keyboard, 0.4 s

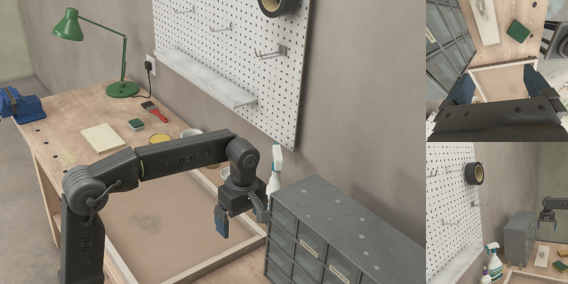R 61 732 804, 0 100 0, -83 0 -55, 94. Camera 1046, 0 54 84, 100 0 0

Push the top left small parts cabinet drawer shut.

esc
